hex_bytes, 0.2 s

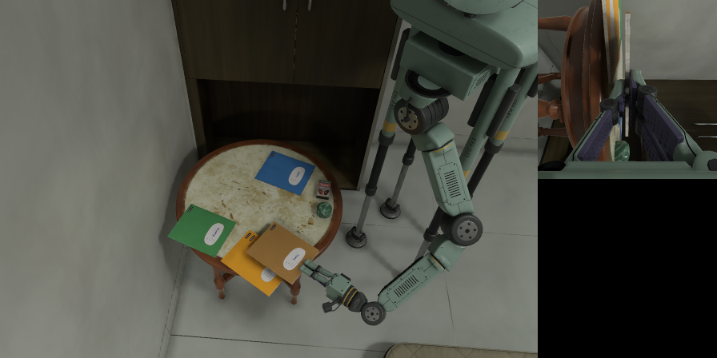R 122 1380 726, -79 1 62, 0 -100 1, 4. Base. Camera 1933, 0 79 62, 100 0 0

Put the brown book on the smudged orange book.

9EC7DE88F7F37F07FFFF1800800800
